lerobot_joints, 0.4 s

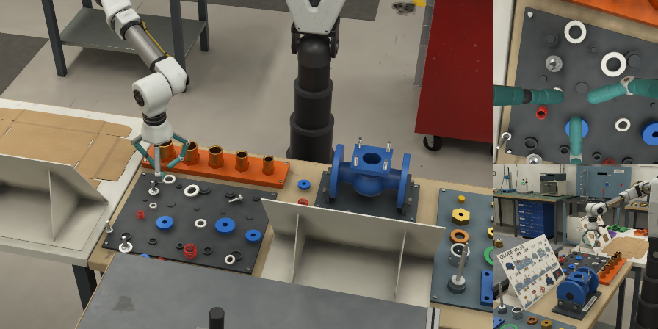R joints 76 64 -102 113 77 -72 -23, 478 -334 90, -6 0 -100, 27 96 -1, 30, tips 0 -21 168, 18 11 167, -18 11 167. Torso joints 465. Base. Camera 1926 291 1445, -74 -20 -65, -24 97 -2
{"j1.pos": 76.5, "j2.pos": 63.5, "j3.pos": -101.9, "j4.pos": 112.5, "j5.pos": 76.8, "j6.pos": -72.4, "j7.pos": -22.7, "grip.pos": 17, "thumb_x.pos": 0.0, "thumb_y.pos": -21.4, "thumb_z.pos": 167.6, "index_x.pos": 18.3, "index_y.pos": 10.6, "index_z.pos": 167.4, "middle_x.pos": -18.2, "middle_y.pos": 10.5, "middle_z.pos": 167.4, "t1.pos": 465.4, "forward.pos": 0.0, "left.pos": 0.0, "turn_left.pos": 0.0}

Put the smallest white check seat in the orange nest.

{"j1.pos": 72.4, "j2.pos": 60.8, "j3.pos": -104.8, "j4.pos": 100.5, "j5.pos": 73.9, "j6.pos": -62.6, "j7.pos": -34.0, "grip.pos": 17, "thumb_x.pos": 0.0, "thumb_y.pos": -21.1, "thumb_z.pos": 168.2, "index_x.pos": 18.4, "index_y.pos": 10.8, "index_z.pos": 167.8, "middle_x.pos": -18.2, "middle_y.pos": 10.7, "middle_z.pos": 167.9, "t1.pos": 463.8, "forward.pos": -0.1, "left.pos": 0.2, "turn_left.pos": 0.0}
